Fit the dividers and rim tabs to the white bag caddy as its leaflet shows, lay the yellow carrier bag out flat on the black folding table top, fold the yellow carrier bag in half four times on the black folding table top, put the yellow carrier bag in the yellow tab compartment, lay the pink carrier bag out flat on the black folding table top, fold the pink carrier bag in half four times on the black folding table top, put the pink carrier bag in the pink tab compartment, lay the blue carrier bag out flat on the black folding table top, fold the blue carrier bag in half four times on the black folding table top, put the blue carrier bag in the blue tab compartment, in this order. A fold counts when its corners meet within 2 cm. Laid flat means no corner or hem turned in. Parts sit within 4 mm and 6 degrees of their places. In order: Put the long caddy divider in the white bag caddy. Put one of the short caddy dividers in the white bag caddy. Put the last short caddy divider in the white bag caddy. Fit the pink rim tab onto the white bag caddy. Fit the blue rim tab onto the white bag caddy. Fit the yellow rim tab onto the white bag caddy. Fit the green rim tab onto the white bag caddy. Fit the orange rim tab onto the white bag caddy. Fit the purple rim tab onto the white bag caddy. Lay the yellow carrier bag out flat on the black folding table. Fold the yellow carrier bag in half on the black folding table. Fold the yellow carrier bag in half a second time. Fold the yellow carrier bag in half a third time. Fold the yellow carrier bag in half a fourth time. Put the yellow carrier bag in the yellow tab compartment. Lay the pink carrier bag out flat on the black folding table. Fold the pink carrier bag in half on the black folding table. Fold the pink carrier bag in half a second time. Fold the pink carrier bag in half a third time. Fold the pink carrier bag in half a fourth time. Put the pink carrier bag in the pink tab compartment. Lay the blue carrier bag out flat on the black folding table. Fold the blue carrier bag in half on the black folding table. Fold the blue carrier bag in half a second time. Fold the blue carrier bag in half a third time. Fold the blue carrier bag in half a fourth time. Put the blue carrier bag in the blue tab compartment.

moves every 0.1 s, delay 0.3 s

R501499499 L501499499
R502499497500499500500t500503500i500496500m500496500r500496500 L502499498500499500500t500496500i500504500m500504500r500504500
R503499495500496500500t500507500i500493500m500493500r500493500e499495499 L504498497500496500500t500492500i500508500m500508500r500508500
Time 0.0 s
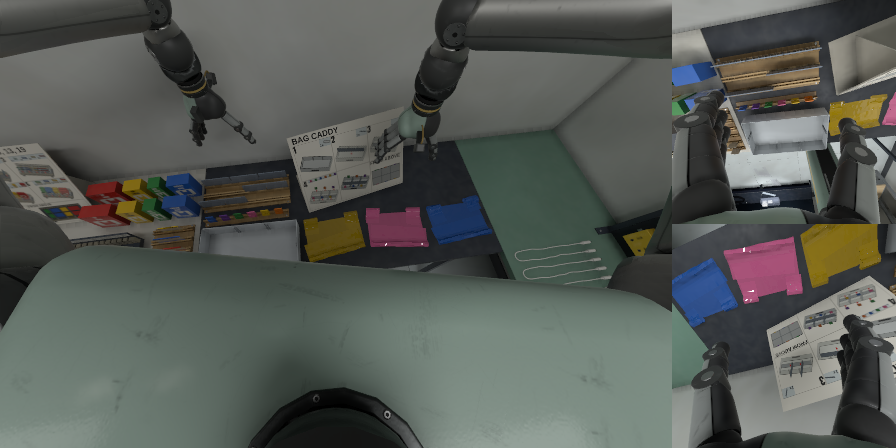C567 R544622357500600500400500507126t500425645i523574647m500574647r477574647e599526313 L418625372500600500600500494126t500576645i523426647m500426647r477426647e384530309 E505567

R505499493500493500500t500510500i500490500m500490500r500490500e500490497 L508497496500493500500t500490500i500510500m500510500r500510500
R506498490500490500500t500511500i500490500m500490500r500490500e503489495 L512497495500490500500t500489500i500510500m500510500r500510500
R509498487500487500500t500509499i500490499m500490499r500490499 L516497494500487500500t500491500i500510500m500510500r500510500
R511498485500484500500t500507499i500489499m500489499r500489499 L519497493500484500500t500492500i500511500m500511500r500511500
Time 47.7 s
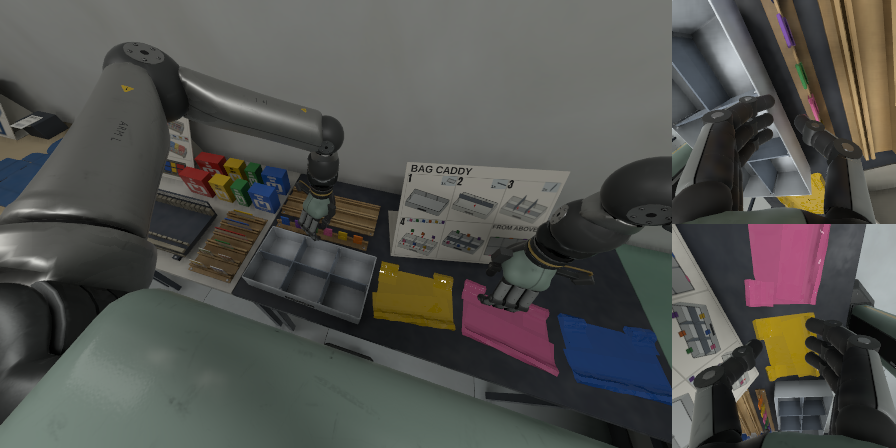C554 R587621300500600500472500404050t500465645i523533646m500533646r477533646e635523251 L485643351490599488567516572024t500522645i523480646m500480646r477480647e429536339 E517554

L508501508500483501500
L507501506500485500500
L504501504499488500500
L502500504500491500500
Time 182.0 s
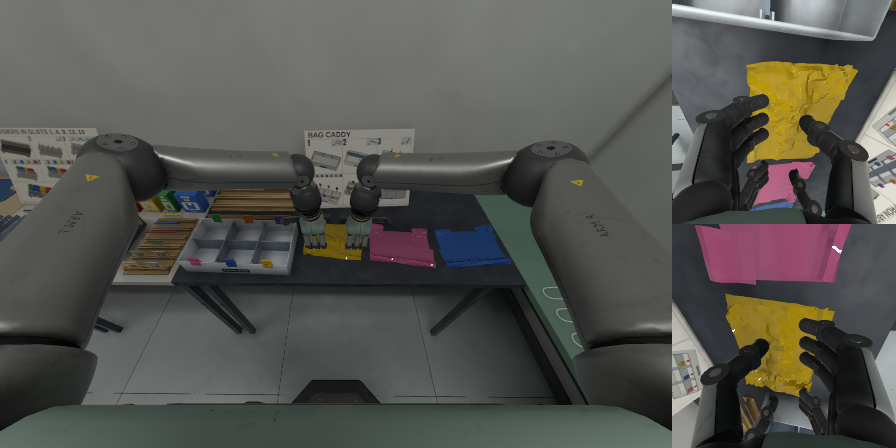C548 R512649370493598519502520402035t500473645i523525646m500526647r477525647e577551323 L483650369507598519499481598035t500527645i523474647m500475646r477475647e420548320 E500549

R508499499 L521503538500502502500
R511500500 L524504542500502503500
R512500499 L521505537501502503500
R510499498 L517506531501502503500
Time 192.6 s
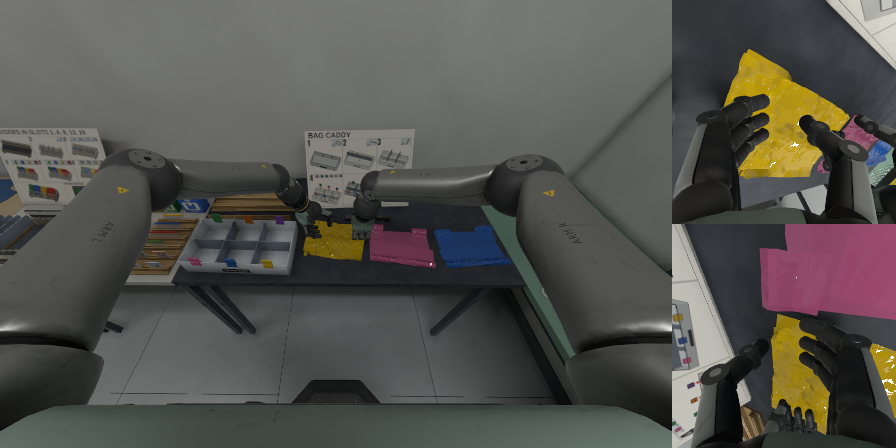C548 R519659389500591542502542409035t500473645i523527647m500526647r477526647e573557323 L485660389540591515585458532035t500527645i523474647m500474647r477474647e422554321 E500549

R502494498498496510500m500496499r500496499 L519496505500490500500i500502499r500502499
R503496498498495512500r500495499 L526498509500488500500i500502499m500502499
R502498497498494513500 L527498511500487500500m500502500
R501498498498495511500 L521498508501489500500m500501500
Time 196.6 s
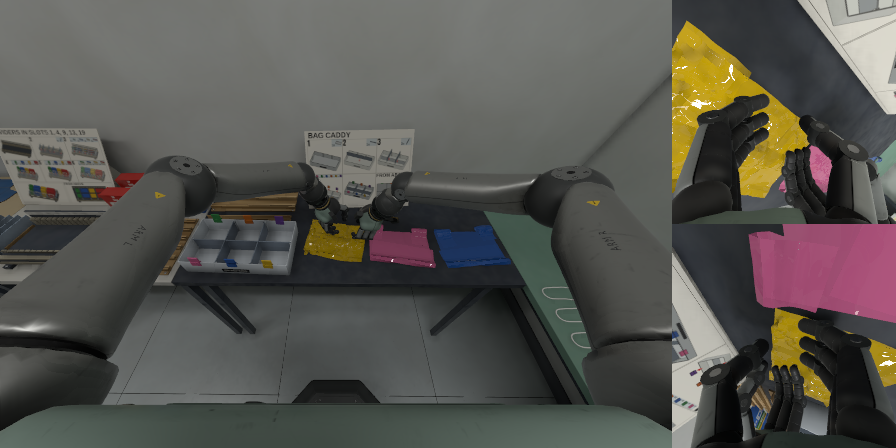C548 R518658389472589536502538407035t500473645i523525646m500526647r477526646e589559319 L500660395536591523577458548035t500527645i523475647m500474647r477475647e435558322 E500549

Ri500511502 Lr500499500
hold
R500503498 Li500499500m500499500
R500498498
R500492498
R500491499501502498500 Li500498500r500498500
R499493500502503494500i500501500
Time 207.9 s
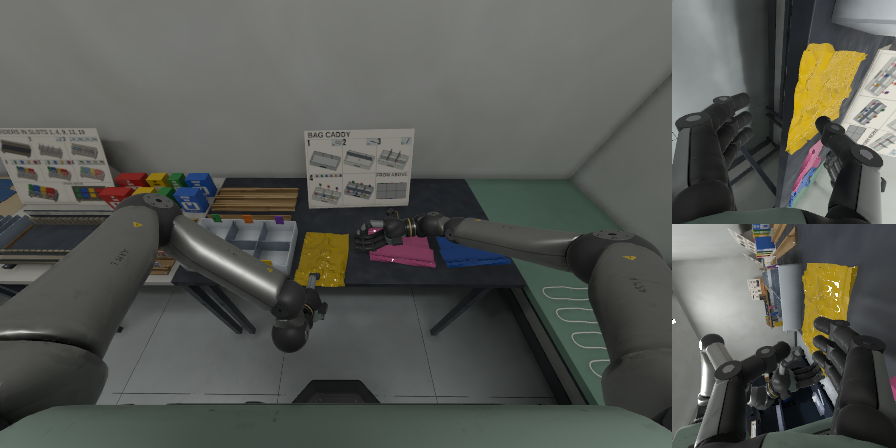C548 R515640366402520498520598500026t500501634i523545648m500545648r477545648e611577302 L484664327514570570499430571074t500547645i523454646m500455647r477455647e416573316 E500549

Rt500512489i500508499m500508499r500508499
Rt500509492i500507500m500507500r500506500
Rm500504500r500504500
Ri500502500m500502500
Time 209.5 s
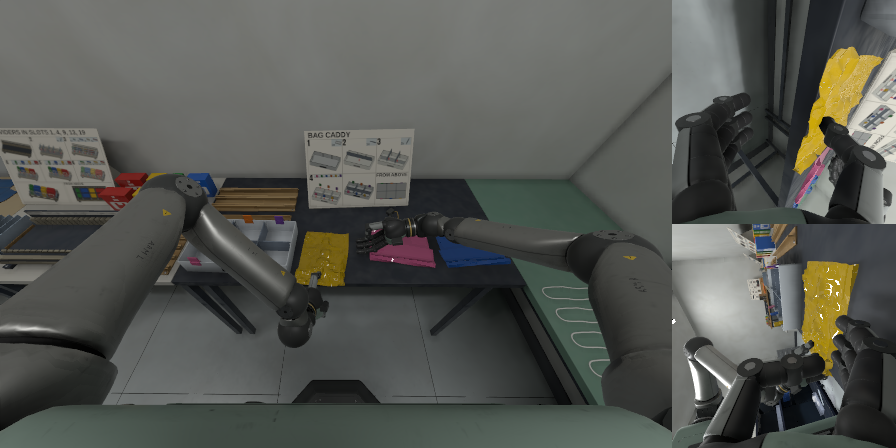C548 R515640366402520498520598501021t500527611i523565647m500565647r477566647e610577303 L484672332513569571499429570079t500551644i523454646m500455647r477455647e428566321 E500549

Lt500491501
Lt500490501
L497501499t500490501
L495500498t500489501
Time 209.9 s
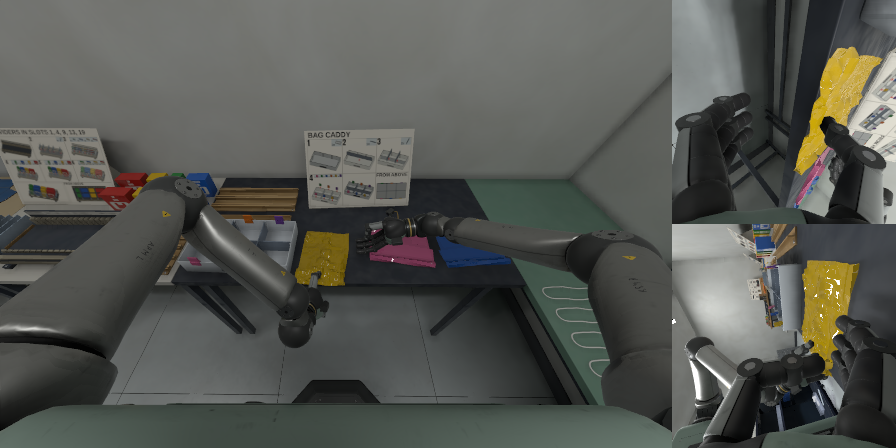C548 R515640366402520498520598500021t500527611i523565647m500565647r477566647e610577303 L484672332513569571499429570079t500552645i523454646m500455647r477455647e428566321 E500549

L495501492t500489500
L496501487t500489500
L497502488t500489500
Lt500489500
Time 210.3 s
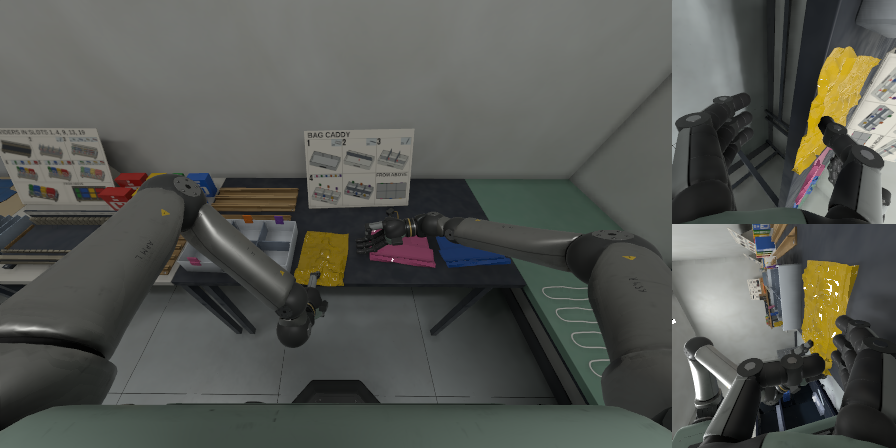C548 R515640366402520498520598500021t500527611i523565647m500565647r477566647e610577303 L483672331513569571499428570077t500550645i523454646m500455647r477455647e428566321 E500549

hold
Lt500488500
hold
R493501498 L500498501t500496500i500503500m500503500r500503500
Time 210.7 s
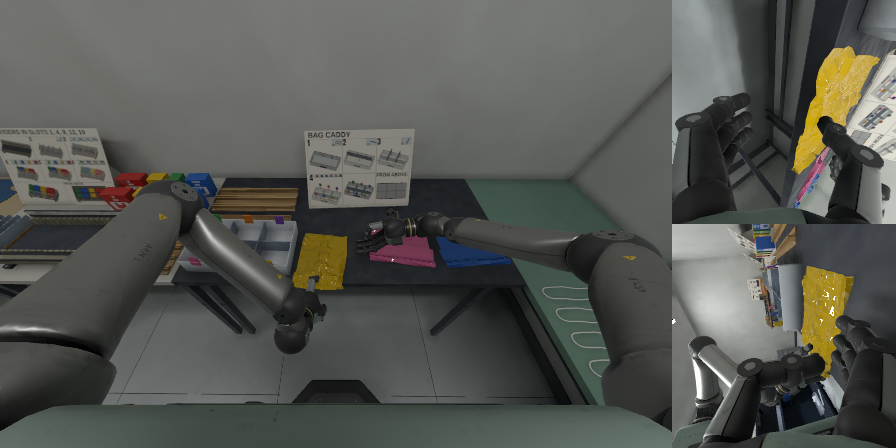C548 R515640366402520498520598500021t500527611i523565647m500565647r477566647e611577303 L483672329513569571499428570077t500549645i523454646m500455647r477455647e426568320 E500549

R481504496 L501489508t500498500i500507500m500506500r500507500
R473506494 L502484515t500501500i500510500m500510500r500510500e495483502
R474507494 L501487520t500502500i500512500m500511500r500511500
R482507496 L500493515i500512500m500512500r500512500
R489507497 L500495505i500512500m500512500r500512500
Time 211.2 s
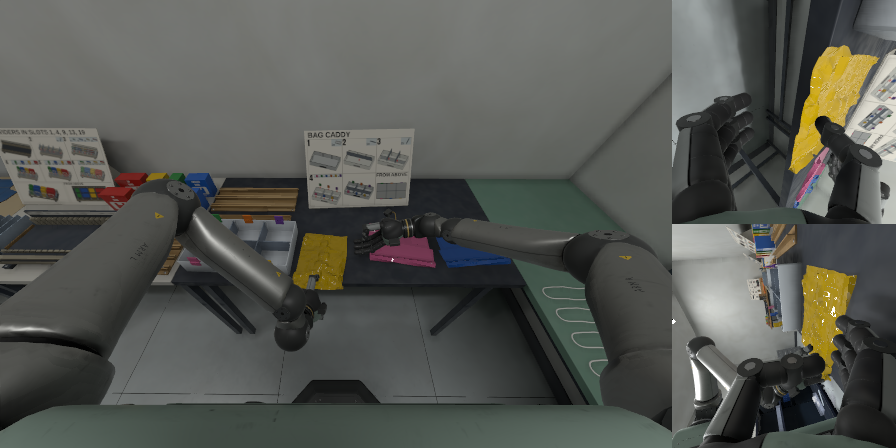C548 R513641366402520498520598500021t500527611i523565647m500565647r477566647e609578303 L482671329513570571499429570073t500546645i523455646m500456647r477456647e424567320 E500549

R494507498 L500495497i500512500m500512500r500512500
R496507498 L500495494i500512500m500512500r500512500
R497507499 L499495495i500498500m500512500r500512500
R499507500 L500495495t500496499i500499499m500499499r500499499
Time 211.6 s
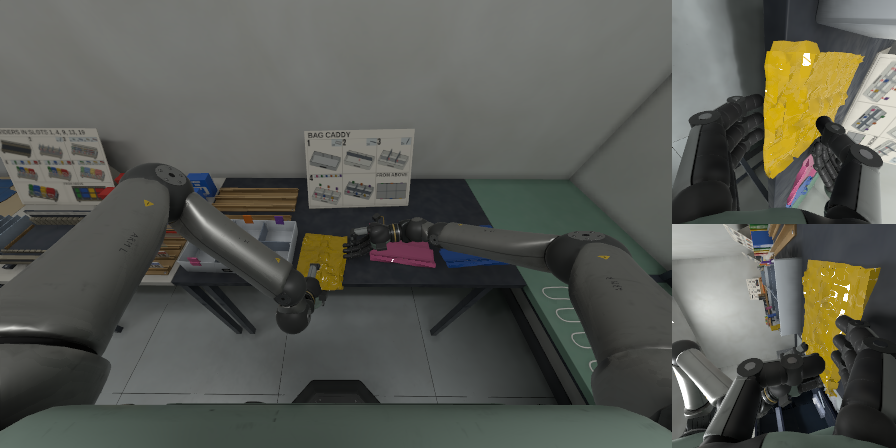C548 R504644364402520498520598500021t500527611i523565647m500565647r477566647e605581305 L483666336513570570499429571062t500548645i523468647m500468647r477469647e424560321 E500549

R500506499 L500496495t500494500i500499499m500497499r500497499
R500505499 L500499496t500490500i500505499m500499499r500499499
L500501497t500491500m500502500
Ri500504499 L500500498t500499500i500501501r500502501
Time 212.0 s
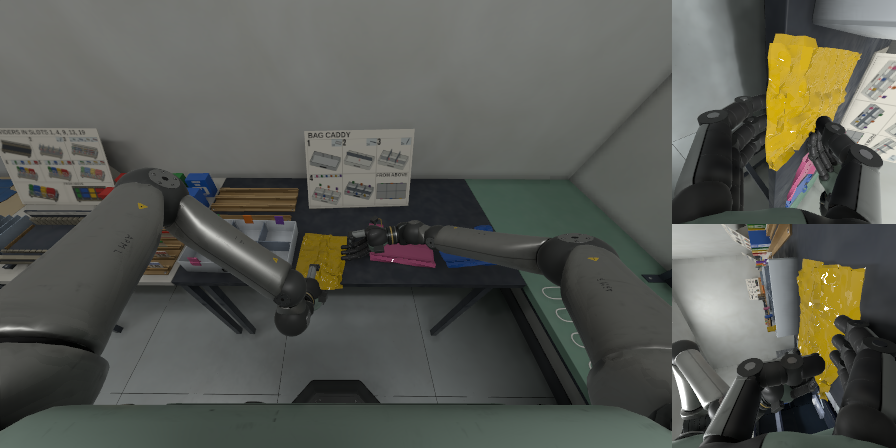C548 R502647364402520498520598501018t500527611i523563647m500563647r477564647e603583305 L483664335513570570499429571048t500547645i523474647m500481647r477482647e421563320 E500549

Lt500498500i500503501m500504501r500503501
Lt500496500i500504500m500504500r500504500
Lt500492500i500505500m500505500r500505500
Lt500489500i500505500m500503500
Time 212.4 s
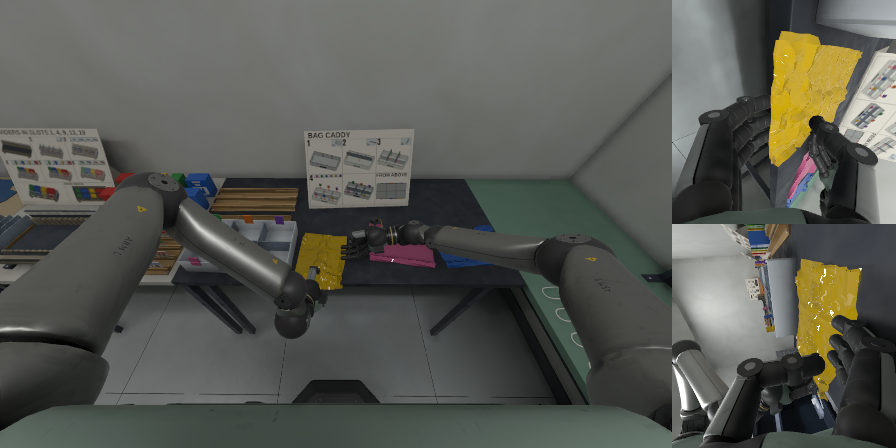C548 R502648364402520498520598501016t500527611i523561648m500561648r477561648e603584306 L483664334513570570499429571042t500539645i523478646m500480646r477480646e421564320 E500549

Lt500488500i500505500
Lt500495500i500503500m500502500r500502500
Lt500497501i500503500m500503500r500502500
Lt500497501i500503500m500503500r500502500
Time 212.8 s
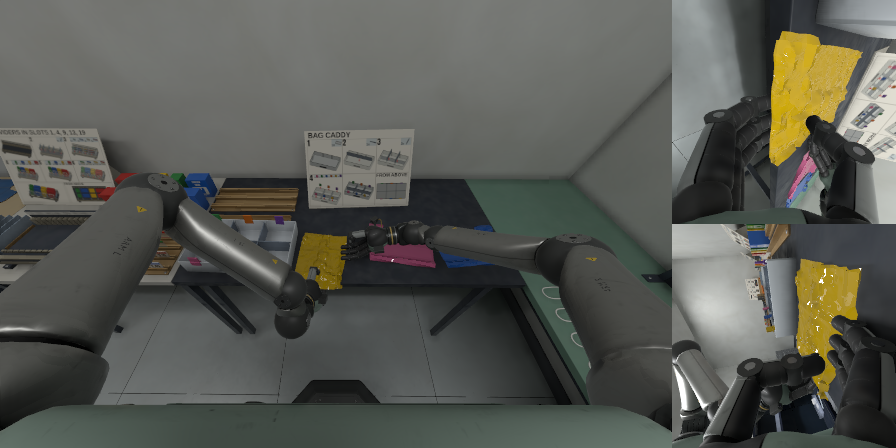C548 R502648364402520498520598501016t500527611i523561648m500561648r477561648e603584306 L483664334513570570499429571033t500535645i523482647m500484647r477484646e421564320 E500549

Lm500503500r500502500
Lt500496501i500503500m500504499r500503500
Lt500495500m500504499
Lt500495500i500503500m500504499
Lt500494500i500504500m500504499
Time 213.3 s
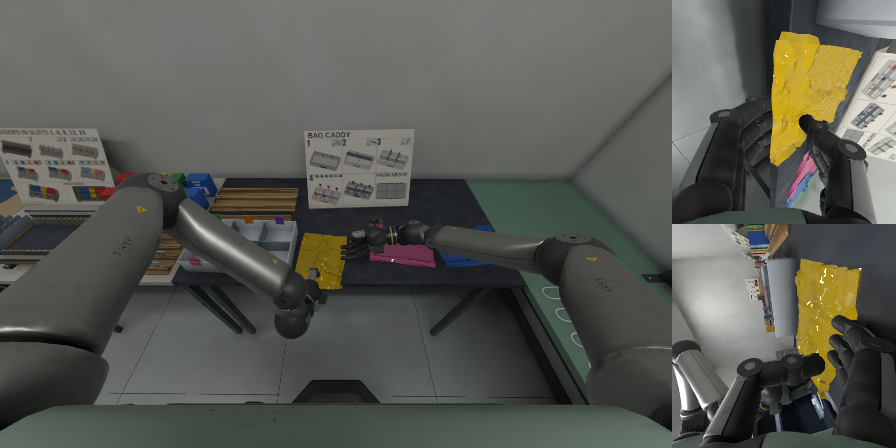C548 R502648364402520498520598501016t500527611i523561648m500561648r477561648e603584306 L483664334513570570499429571021t500526646i523486647m500488647r477487647e421564320 E500549

Lt500494500i500504499r500501500
Lt500494499i500505498
Lt500494499m500503499
Lt500494499m500503500
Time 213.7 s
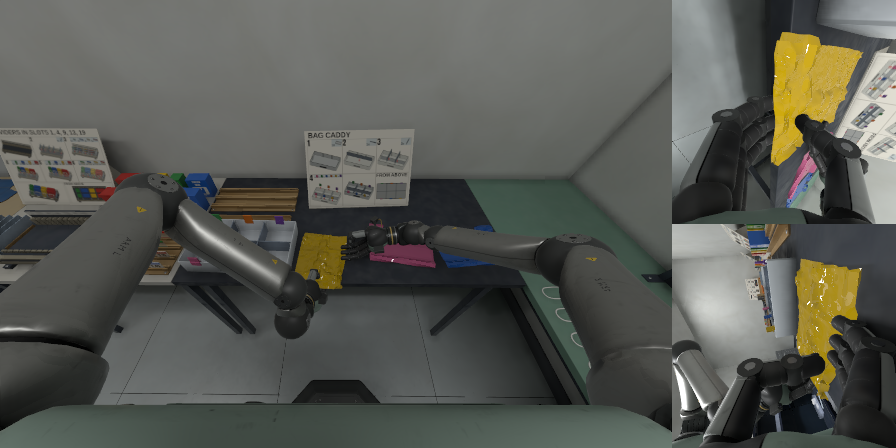C548 R502648364402520498520598501016t500527611i523561648m500561648r477561648e603584306 L483664333513570570499430571013t500521646i523487647m500491646r477490647e421564320 E500549

L500498500t500494499
Lt500494499
hold
hold
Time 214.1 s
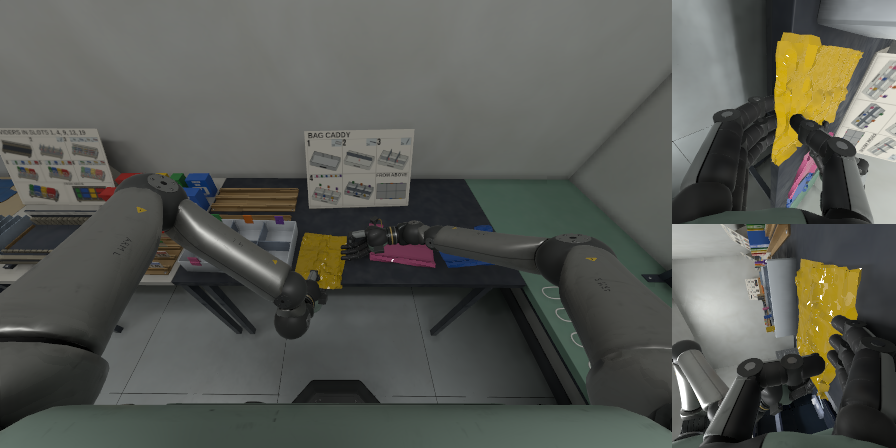C548 R502648364402520498520598501016t500527611i523561648m500561648r477561648e603584306 L483664333513571570499430571006t500515645i523488647m500492646r477490647e420564320 E500549

hold
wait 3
R499502498 L500492503496500500500
R499500498 L500485504490500500500
L500482506488500500500t500498500i500499500
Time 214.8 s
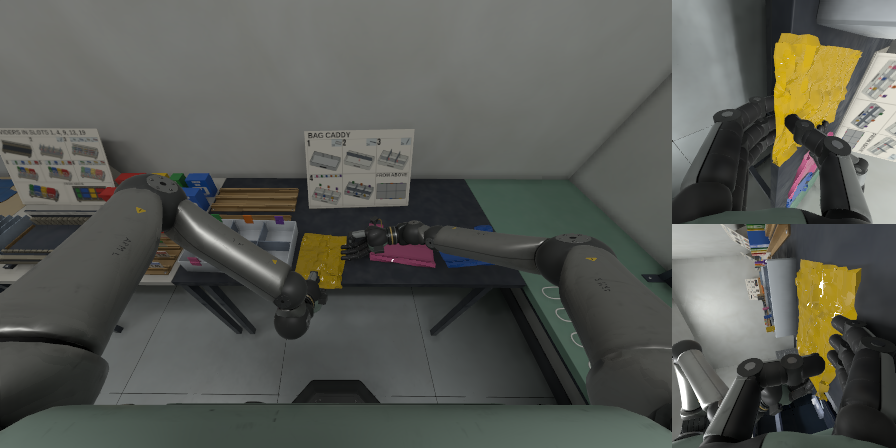C548 R502648364402520498520598501016t500527611i523561648m500561648r477561648e603584306 L483664333513570570499430571000t500510645i523489646m500492647r477490647e420565320 E500549

L500483507489500500500
L501484506488500500500
L501484507488500500500
R500501499 L500485508487500500500e490479498
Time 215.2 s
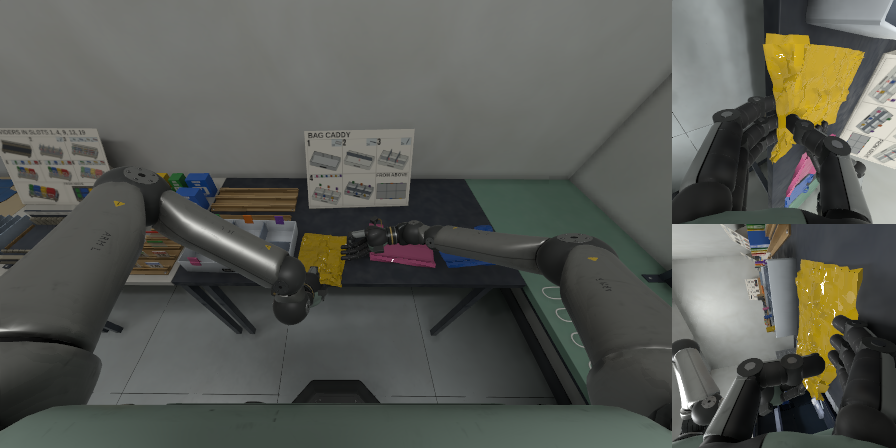C548 R502648364402520498520598501017t500527611i523562647m500562648r477562648e603583306 L483660334513578561499439579000t500510645i523489646m500492647r477490647e415559319 E500549

L500485508486500500500e492479497
L501486510486500500500
L501486512485500500500
L500487513485500500500t500499499
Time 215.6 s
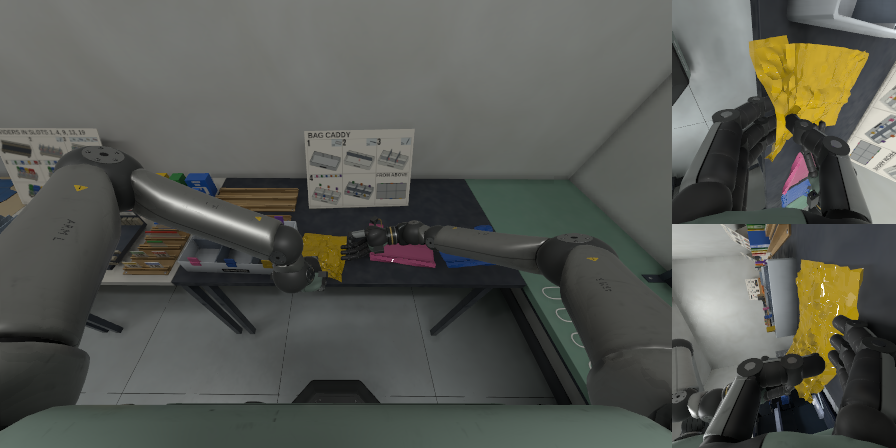C548 R502648364402520498520598501017t500527611i523562647m500562648r477562648e603583305 L483653337513588546499454589000t500509645i523488647m500492647r477490647e411550318 E500549

L501487514485500500500
L502489515485500500500
L501491515485500500500
L502493515488499499500
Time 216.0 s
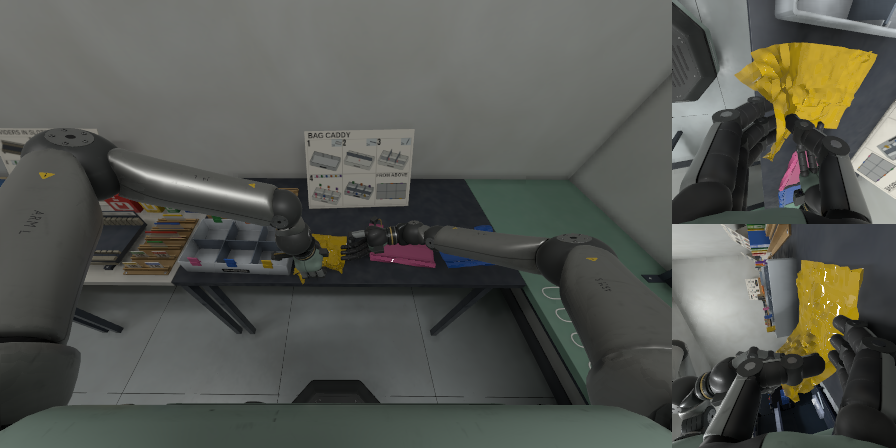C548 R502648364402520498520598501018t500527611i523563647m500563647r477563648e603584305 L484648342513596525499475597000t500509645i523488647m500492647r477490647e409544317 E500549

L502495515491499499500
L501496516494500500500
L501496517495500500500
L502497517496500500500
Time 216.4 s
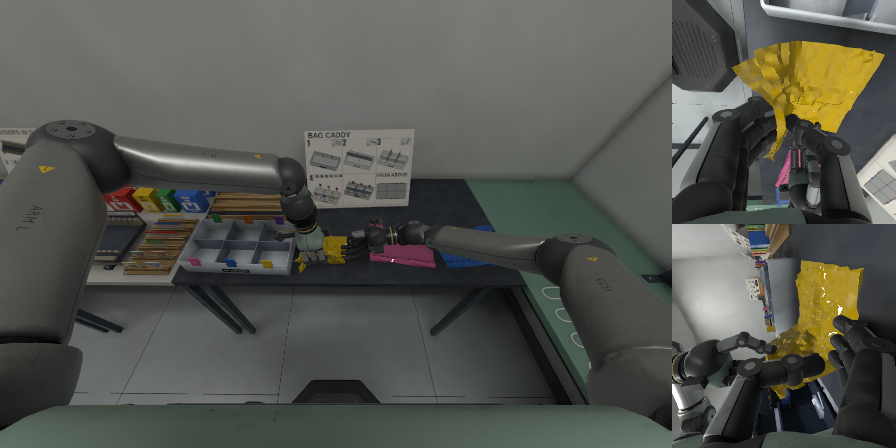C548 R502648364402520498520598501018t500527611i523562647m500563647r477563648e603583305 L485644349514599504498496600000t500509645i523488647m500492647r477490647e412542318 E500549

L502498517496500500500
L501499516496500500500
L501500516496500500500
L501502516496500500500
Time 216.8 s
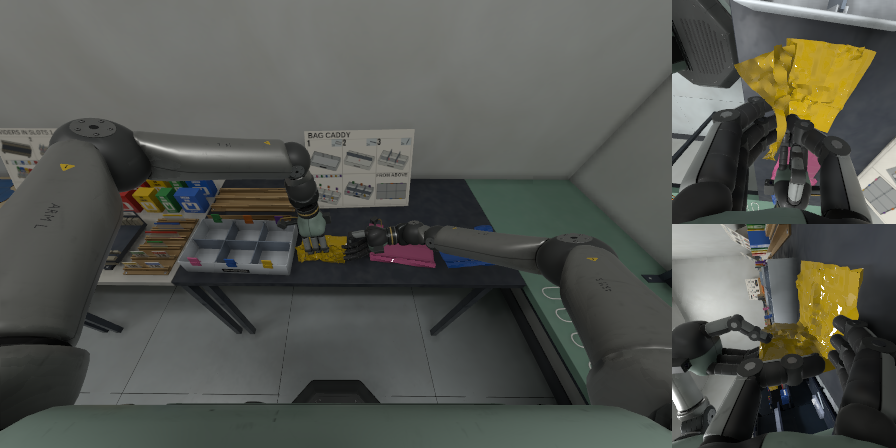C548 R502648364402520498520598501018t500527611i523562647m500563647r477563648e603583305 L485643355514599496498504600000t500509645i523488647m500492647r477490647e418542320 E500549

L502504516497500500500
L502508515498500500500
L501511515498500501500
L500512514497500500500
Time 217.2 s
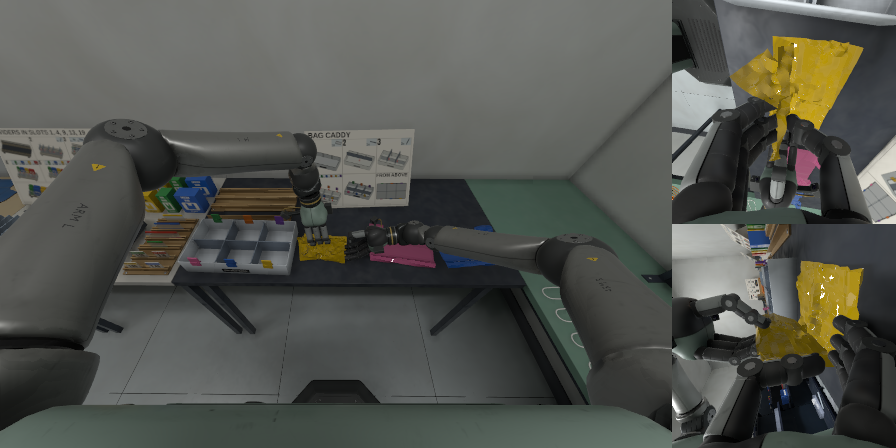C548 R502648364402520498520598501018t500527611i523562647m500563647r477563648e603583305 L486643364514598489498511599000t500509645i523488647m500492647r477490647e427544321 E500549

L500512512497500500500
L500512509
L501511508499500500500
L500510507
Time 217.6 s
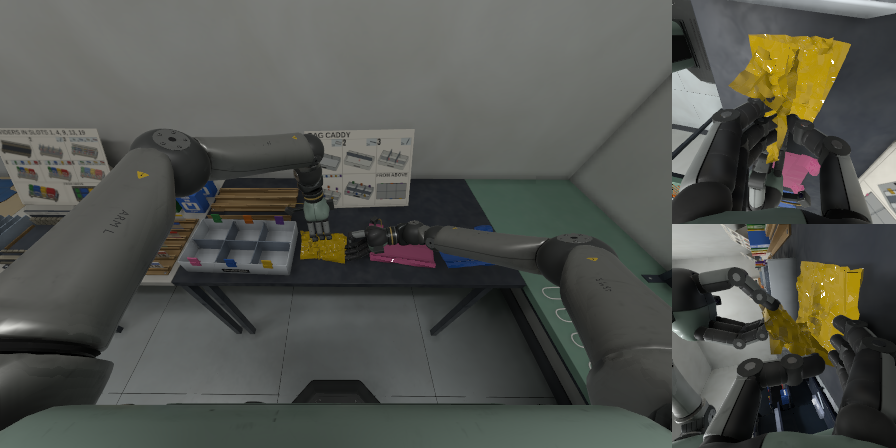C548 R502648364402520498520598501018t500527611i523562647m500563647r477563648e603583305 L487647371514598484498516599000t500509645i523488647m500492647r477490647e438548323 E500549

L500510506
L499511505500500500500
L500511503
L500511503
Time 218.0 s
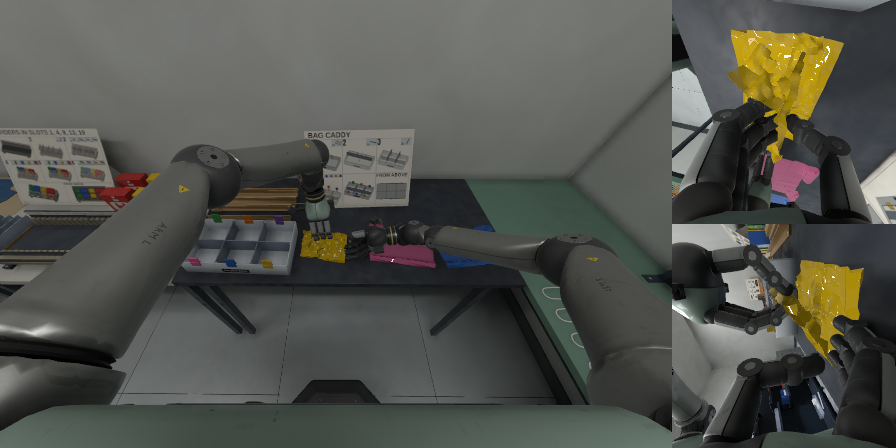C548 R502648364402520498520598501018t500527611i523562647m500563647r477563648e603583305 L487653375514597482498519598000t500509645i523488647m500492647r477490647e448554322 E500549

L499511501
L499506500500500500500
hold
hold
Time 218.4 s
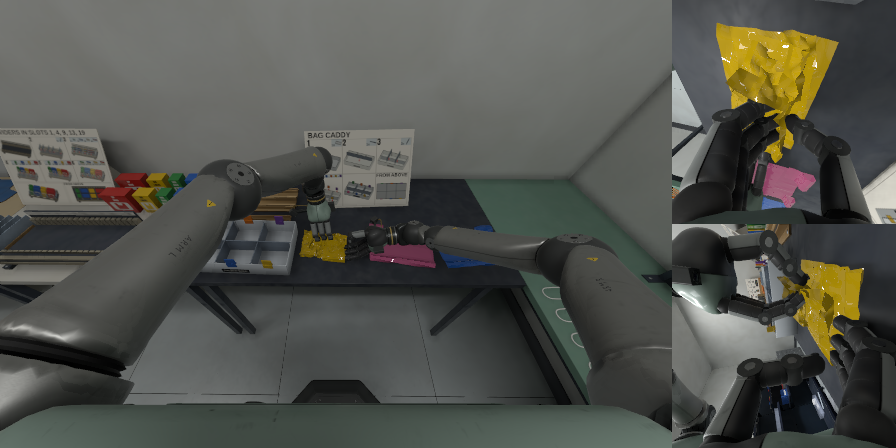C548 R502648364402520498520598501018t500527611i523563647m500563647r477563648e603583305 L488657377514597481499519598000t500509645i523488647m500492647r477490647e455560321 E500549

hold
hold
hold
L498499496
hold
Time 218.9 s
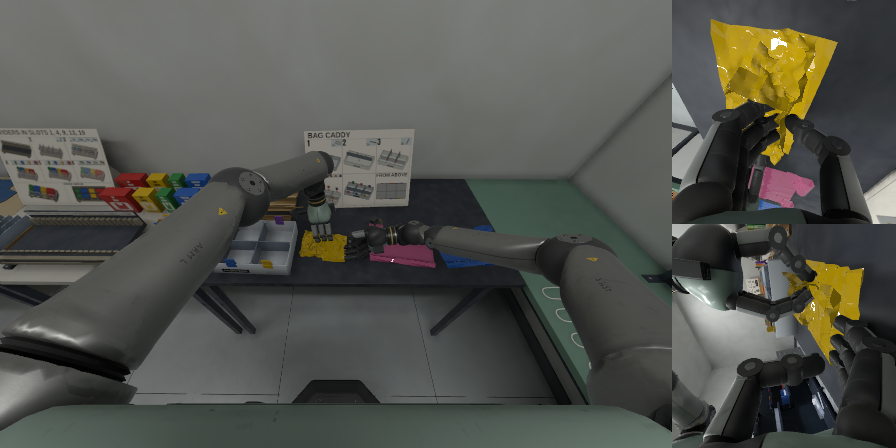C548 R502648364402520498520598501018t500527611i523563647m500563647r477563648e603583305 L488659378514597481499519598000t500509645i523488647m500492647r477490647e457562320 E500549

hold
hold
hold
hold
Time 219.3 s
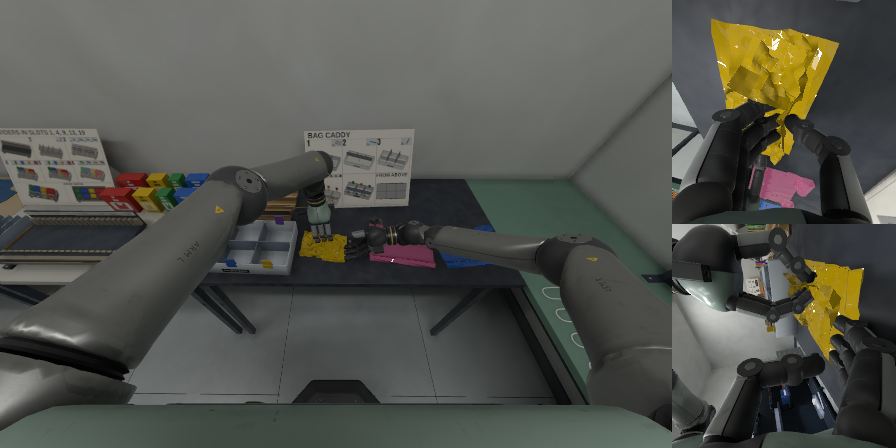C548 R502648364402520498520598501018t500527611i523563647m500563647r477563648e603583305 L487659378514597481499519598000t500509645i523488647m500492647r477490647e456561321 E500549

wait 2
L498497502500500501500t500502500i500502500m500498500
L498496507501500502500t500506500i500498500m500494499r500496500
L500496509503500502500t500511500i500495500m500489499r500493500
L499497508503500502500t500512500i500491500m500488500r500490500
L499498508504500502500t500512500i500489500m500488500r500488500
L499499507505500502500t500510500i500490500m500491500r500490500
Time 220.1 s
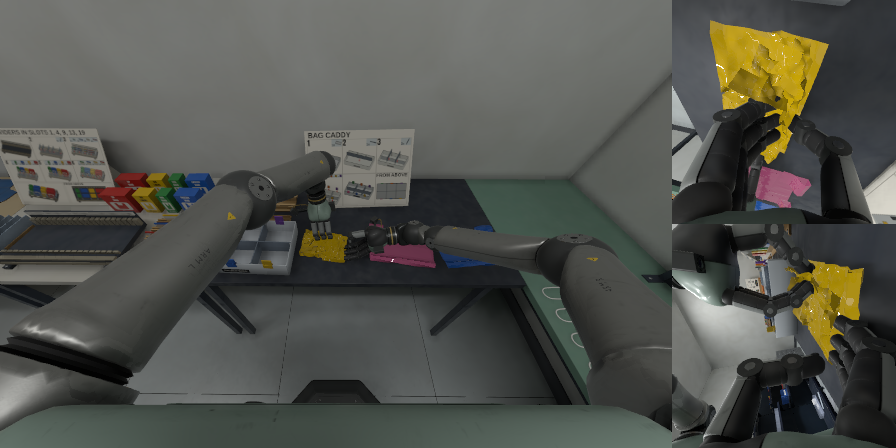C548 R502648364402520498520598501018t500527611i523563647m500563647r477563648e603583305 L487659380513598482498519598003t500511645i523489647m500491647r477490647e460563320 E500549

L499501507506500501500m500494500
L499503506507501502500
L498504503507500502500
L499503500507500501500
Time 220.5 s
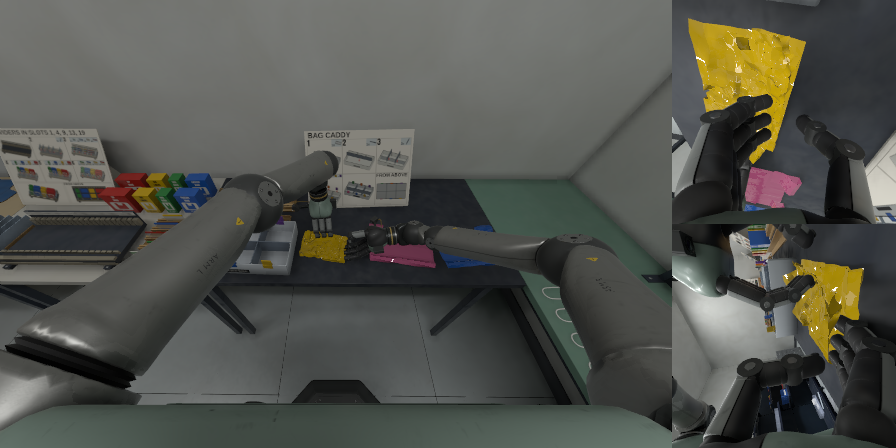C548 R502648364402520498520598501018t500527611i523563647m500563647r477563648e603583305 L487658385509599489498512599030t500525645i523477647m500477646r477477647e463564319 E500549

L498504497507500501500
L498503497508500501500e472498506
L499502498509500501500
L499502498508500501500
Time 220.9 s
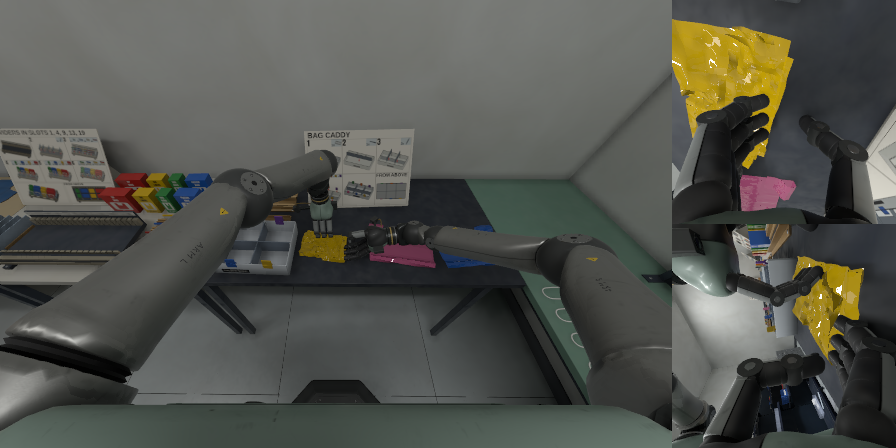C548 R502648364402520498520598501018t500527611i523563647m500563647r477563648e603583305 L487660387507600499498502600035t500527645i523475647m500475646r477475647e459562320 E500549

L499502499
hold
Li500499501
hold
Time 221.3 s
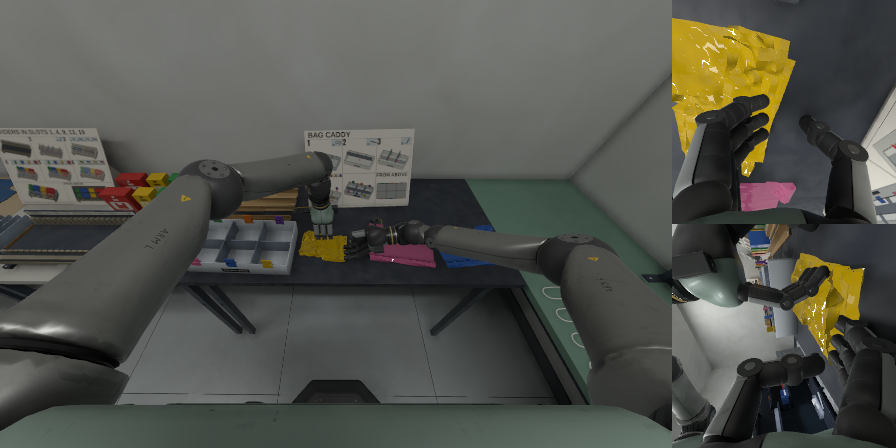C548 R502647364402520498520598501018t500527611i523563647m500563647r477563648e603583305 L487661387505599510498490599035t500527645i523475646m500475646r477475647e446560322 E500549

hold
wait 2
R501497499
R503494499
R507493499
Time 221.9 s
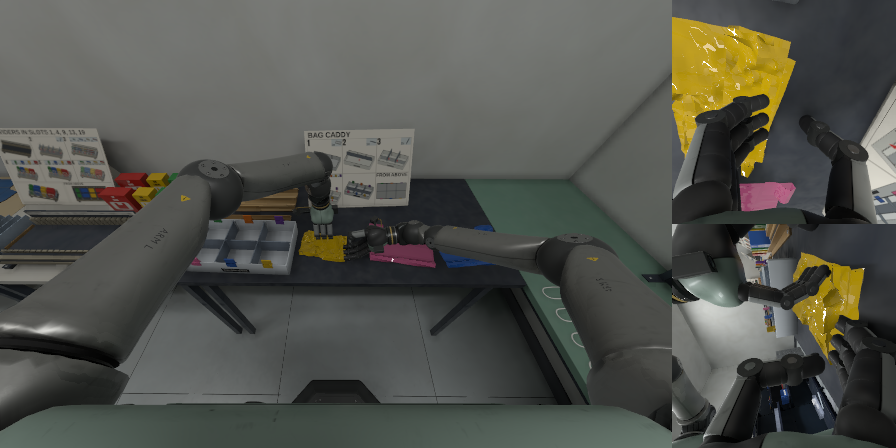C548 R502647364402520498520598501018t500527611i523563647m500563647r477563648e603583305 L487661387505599510498490599035t500527645i523475646m500475646r477475647e446560322 E500549

R510495499 Li500499502
R514497499
R518498499
R520497499 Li500498501
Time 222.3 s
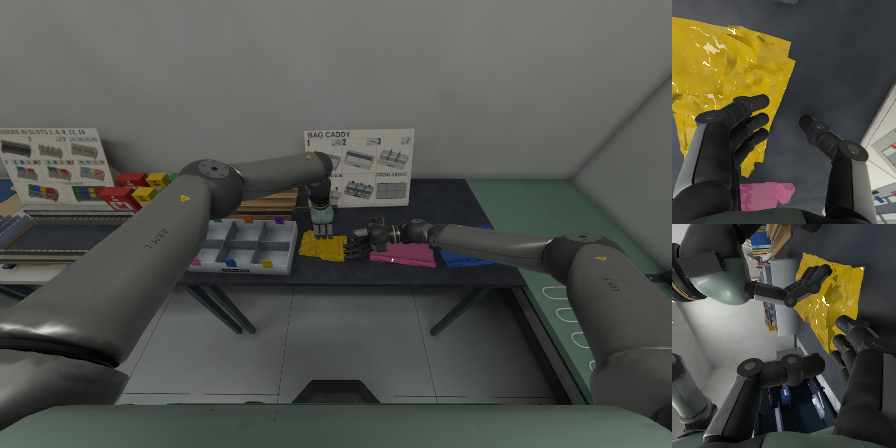C548 R504646364402520498520598500020t500527611i523565647m500565647r477565647e605582305 L487661387505599510498490599035t500527645i523475646m500475646r477475647e446559322 E500549

R520495499 Li500498501
R520491500 L499500498
R521487500 L499496498
R523483499 L499489499
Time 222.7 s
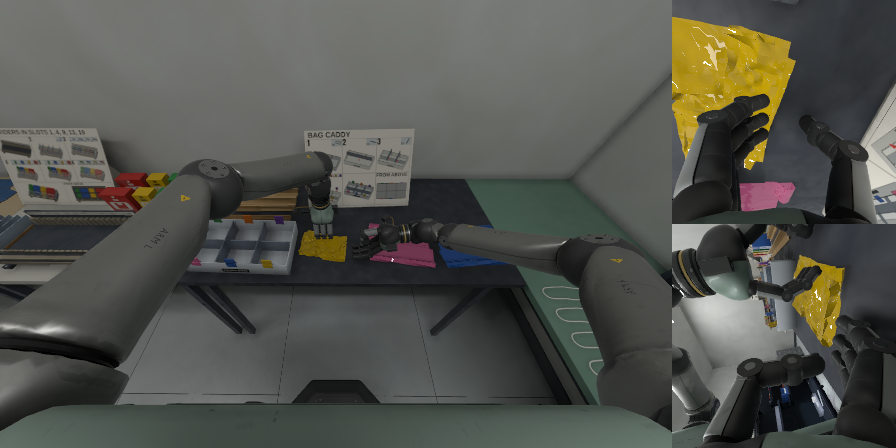C548 R513645364402520498520598500020t500527611i523565647m500565647r477566647e608580303 L487661387504599510498490599035t500527645i523475647m500475646r477475647e446559322 E500549

R521481498 L500483496501500500500
R513487499 L506485484503500501500i500501499
L512492470504500502500
R499499499 L517496459504500502500
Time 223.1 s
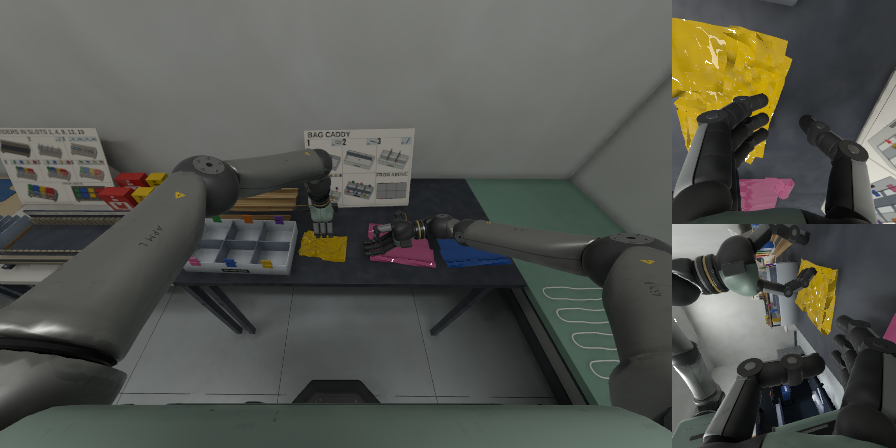C548 R521640363402520498520598500020t500527611i523565647m500565647r477566647e614576299 L487659387505599510498490599035t500527645i523473648m500475646r477475647e445558322 E500549

L519497456504500502500
L515499466503500502500
L507502481502500502500
L502509490
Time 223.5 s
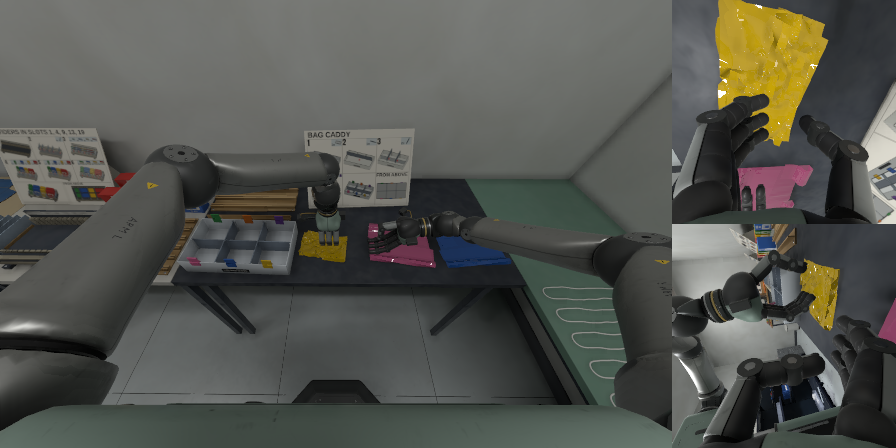C548 R525637364402520498520598500020t500527611i523565647m500565647r477566647e617574298 L492655376502599515498485599035t500527645i523475647m500475646r477475647e437553322 E500549

L500514496
L499515498
L499511499
L499502499
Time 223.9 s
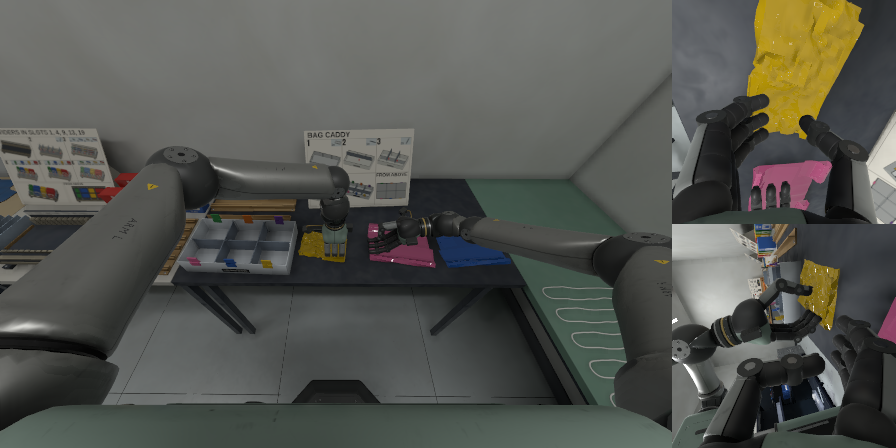C548 R525637364402520498520598500020t500527611i523565647m500565647r477566647e616574298 L497657366500598519499481598035t500527645i523475647m500475646r477475647e437554323 E500549

L499493499
L500487500
L497484500
L484488501
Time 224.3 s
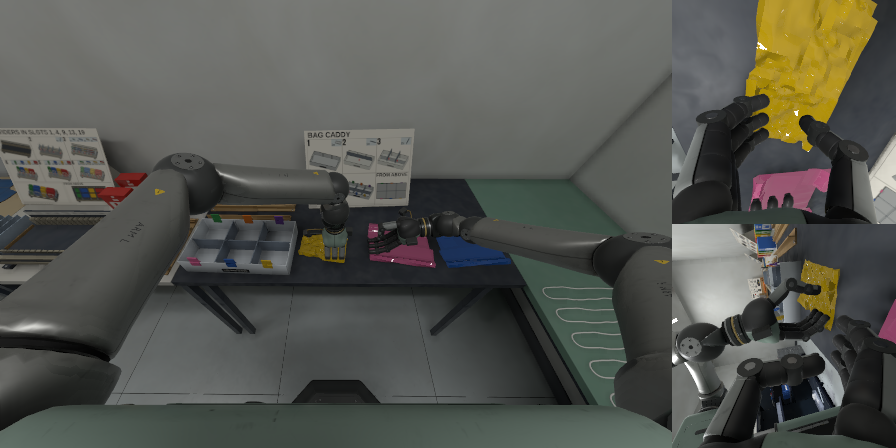C548 R525637364402520498520598500020t500527611i523565647m500565647r477566647e616574298 L497660366499598519499481598035t500527645i523475647m500475646r477475646e438557322 E500549

L469493503
L456496505
L451498505
L463500503
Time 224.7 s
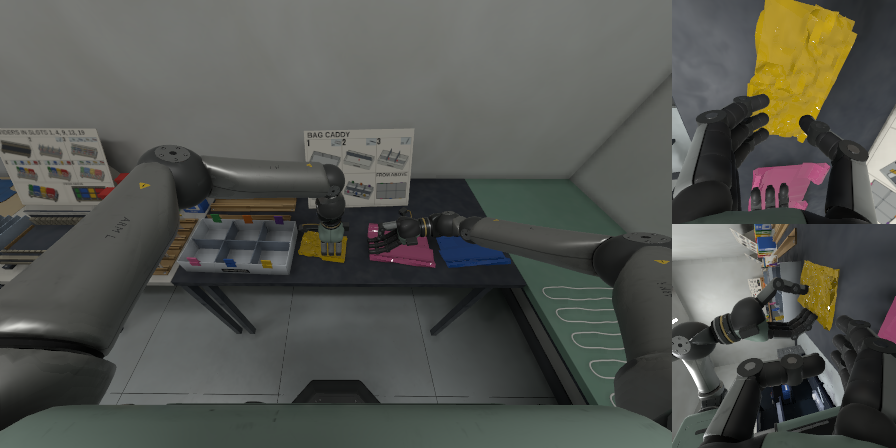C548 R524637364402520498520598500020t500527611i523565647m500565647r477566647e616574298 L492655367499598519499481598035t500527645i523475647m500475646r477475646e434554322 E500549

L483503501
L495508500
L499513498
L499514498
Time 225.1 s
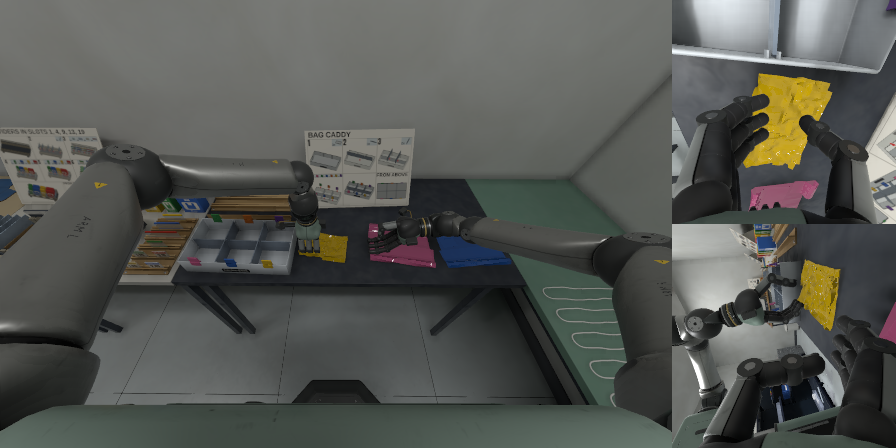C548 R525637364402520498520598500020t500527611i523565647m500565647r477566647e617574298 L476655369500598519499481598035t500527645i523475647m500475646r477475646e420552320 E500549

L499511498
L499501498
L499492499
L500486500501499500500
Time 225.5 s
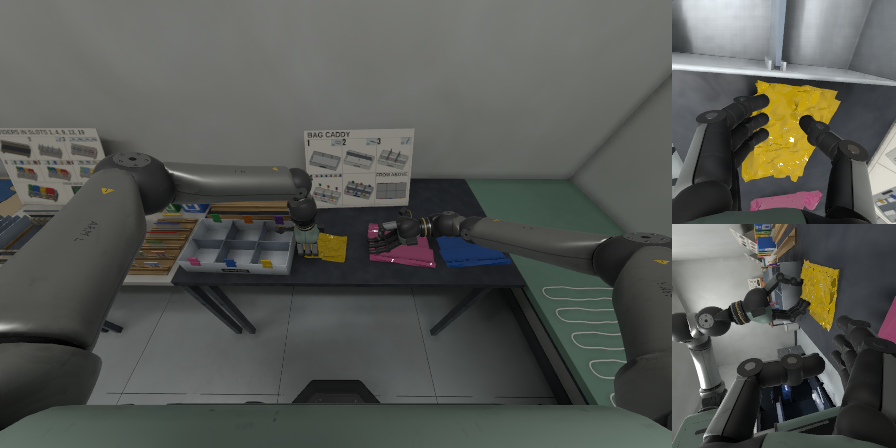C548 R525637364402520498520598500020t500527611i523565647m500565647r477566647e616574298 L475660368500598518499482598035t500527645i523475647m500475646r477475646e419555320 E500549

L500484500501498500500
L501489501500493500500
L502496502500487500500
L504499503500484500500
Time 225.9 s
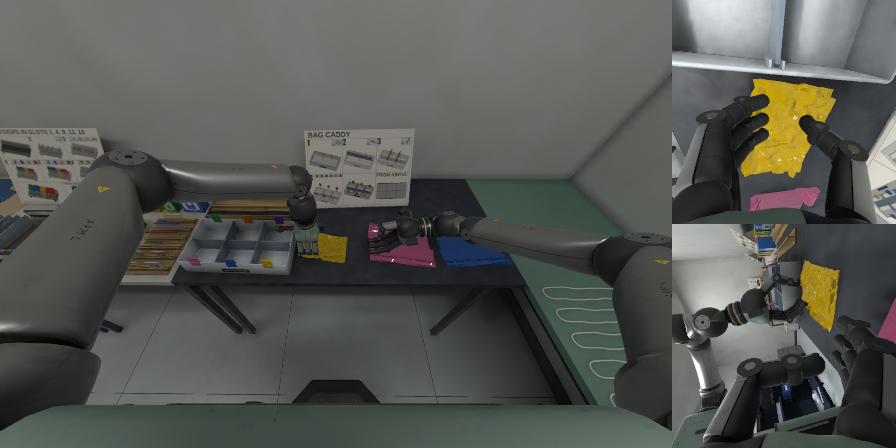C548 R525637364402520498520598500020t500527611i523565647m500565647r477566647e617574298 L475657368499598519498481598035t500527645i523475647m500475646r477475646e419554320 E500549

L505499504500484500500
L507498505500484500500
L507498506500484500500
L508499506500485500500
